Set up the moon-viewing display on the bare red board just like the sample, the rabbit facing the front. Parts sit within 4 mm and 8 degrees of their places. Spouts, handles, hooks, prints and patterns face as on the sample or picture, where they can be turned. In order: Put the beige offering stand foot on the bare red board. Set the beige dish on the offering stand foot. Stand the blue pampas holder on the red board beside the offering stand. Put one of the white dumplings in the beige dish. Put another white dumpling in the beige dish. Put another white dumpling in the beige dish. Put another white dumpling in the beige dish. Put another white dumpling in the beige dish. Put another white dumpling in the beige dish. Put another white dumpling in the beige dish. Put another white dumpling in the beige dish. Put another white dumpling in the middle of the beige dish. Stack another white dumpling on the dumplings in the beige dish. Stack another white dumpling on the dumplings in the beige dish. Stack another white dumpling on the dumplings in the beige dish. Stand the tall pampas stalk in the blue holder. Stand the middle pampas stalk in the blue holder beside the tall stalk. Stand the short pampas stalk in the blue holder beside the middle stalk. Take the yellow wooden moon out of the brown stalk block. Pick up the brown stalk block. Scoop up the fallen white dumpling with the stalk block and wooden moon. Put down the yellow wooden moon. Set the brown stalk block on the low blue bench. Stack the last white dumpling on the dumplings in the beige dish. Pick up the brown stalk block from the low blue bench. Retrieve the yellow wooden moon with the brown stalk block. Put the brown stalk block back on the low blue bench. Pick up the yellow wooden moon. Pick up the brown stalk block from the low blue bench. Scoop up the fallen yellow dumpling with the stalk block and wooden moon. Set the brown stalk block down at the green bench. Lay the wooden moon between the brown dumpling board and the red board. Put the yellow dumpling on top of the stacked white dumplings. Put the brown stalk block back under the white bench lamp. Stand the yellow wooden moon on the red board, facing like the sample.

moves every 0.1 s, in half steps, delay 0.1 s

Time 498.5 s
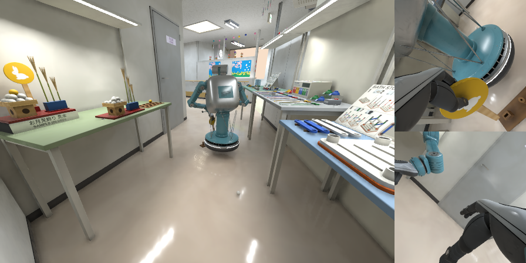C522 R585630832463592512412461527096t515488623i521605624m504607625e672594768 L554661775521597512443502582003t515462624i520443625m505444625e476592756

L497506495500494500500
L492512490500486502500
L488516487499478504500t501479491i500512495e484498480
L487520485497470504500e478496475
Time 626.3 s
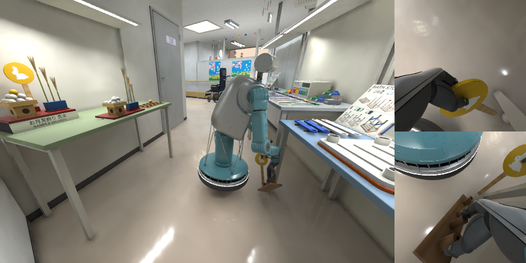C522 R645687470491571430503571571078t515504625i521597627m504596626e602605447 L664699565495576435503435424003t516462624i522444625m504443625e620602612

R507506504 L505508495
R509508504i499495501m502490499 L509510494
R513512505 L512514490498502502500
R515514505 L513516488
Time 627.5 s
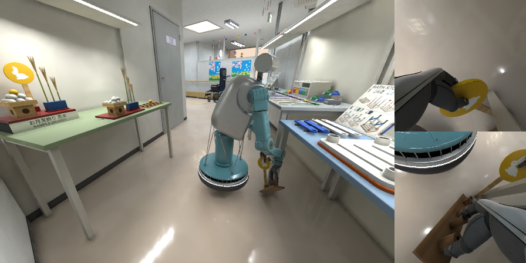C522 R652695472492571430502571571078t515504625i521597627m504596626e610606454 L670708560494574433503433426003t516462624i522444625m504443625e629605600

hold
R502500500
hold
hold
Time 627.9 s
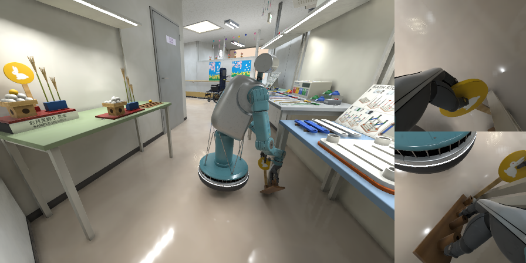C522 R653696473492571430502570571078t515504625i521597627m504596626e611606455 L671709559493573433503433426003t516462624i522444625m504443625e630605599

L500500498
L501500496500502500500
R500500502 L501498494
L499498494
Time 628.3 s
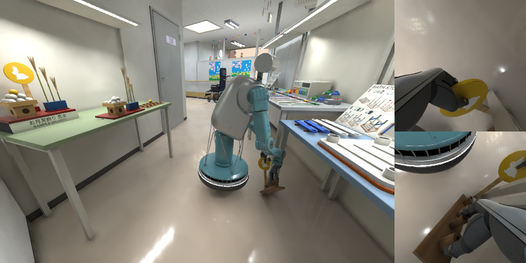C522 R653696473492571430502570571078t515504625i521597627m504596626e611606455 L671709559493574433503433426003t516462624i522444625m504443625e630605598

L498498491
R500498502500500500500 L498500491
L499500494
R499500504 L501500496
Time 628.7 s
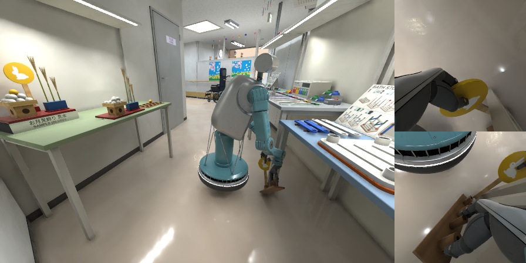C522 R653696473492571430502571571078t515504625i521597627m504596626e611606455 L671709557492574433503433426003t516462624i522444625m504443625e630605598

R501500504 L501500496
R501498504 L499500496
R501498504t501515500 L499500496
R501498506 L499500496
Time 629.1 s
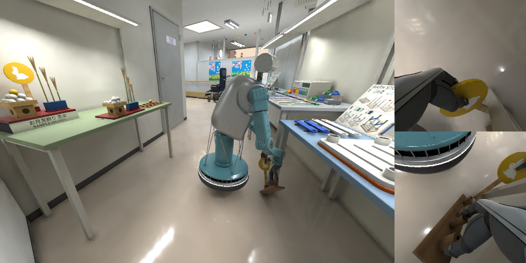C522 R653696474492571430502571571078t515504625i521597627m504596626e611606456 L671709556492574433503433426003t516462624i522444625m504443625e630605597

L499500496
R501498504 L499500496
L501500496
R501500504 L501500496
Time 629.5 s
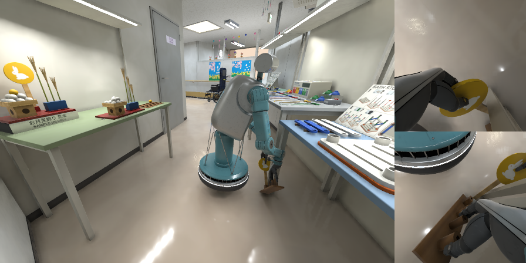C522 R653696474492571430502571571078t515504625i521597627m504596626e612606456 L671709555492574433503433426003t516462624i522444625m504443625e630605596

L500498498
hold
hold
hold
